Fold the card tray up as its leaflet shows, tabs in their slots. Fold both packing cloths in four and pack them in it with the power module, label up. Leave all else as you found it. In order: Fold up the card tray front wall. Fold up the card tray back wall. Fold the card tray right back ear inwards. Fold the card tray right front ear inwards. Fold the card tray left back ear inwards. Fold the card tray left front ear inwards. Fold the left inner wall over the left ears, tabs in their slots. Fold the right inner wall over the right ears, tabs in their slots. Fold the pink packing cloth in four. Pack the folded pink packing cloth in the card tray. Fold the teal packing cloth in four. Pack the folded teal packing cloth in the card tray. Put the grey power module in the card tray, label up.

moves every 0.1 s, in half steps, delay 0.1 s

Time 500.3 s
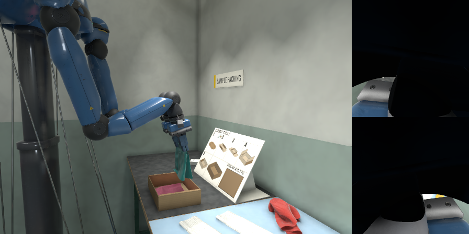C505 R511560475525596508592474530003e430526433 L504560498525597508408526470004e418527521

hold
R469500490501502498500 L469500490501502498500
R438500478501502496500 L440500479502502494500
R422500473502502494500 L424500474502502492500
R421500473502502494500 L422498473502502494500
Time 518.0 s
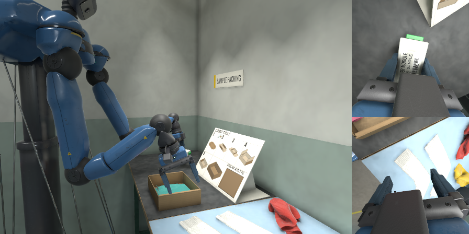C505 R508579424534594504593466511094e418563421 L508591577524597489457500410058e427557546

L454482408499526502500
L452482407499526502500
L454482408498526499500
L469488406498526499500
L484496405499526502500
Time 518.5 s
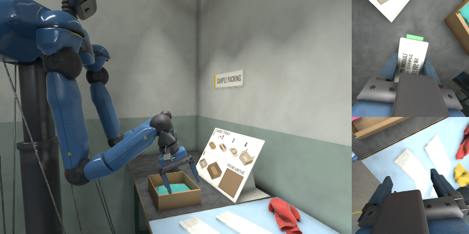C505 R508579424534594504593466511094e418563421 L496586552520597484437501423058e416561535

L493500403499524502500
L495500402498522499500
L494500401498522499500
L494500401498524499500
L493500403500524500500
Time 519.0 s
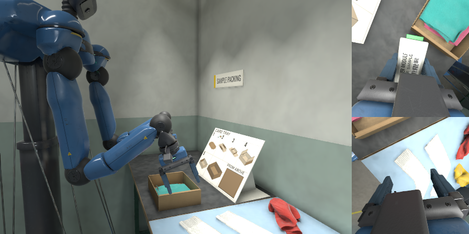C505 R508579424534594504593466511094e418563421 L494586525516597480421500439058e412562530

L495498404500522500500
L502502408498522499500
L510508415498522499500
L513510420497522501500
L513510420497522501500
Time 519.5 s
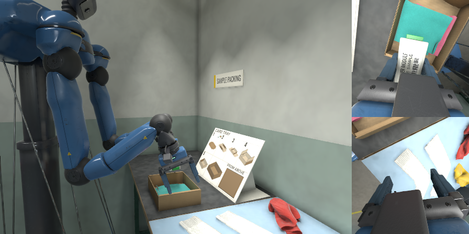C505 R508579424534594504593466511094e418563421 L495588501511597477410500457058e415562526

L513510420500520500500
L514510423501520498500
L509526446498514499500
L507544473498506499500
L504554487
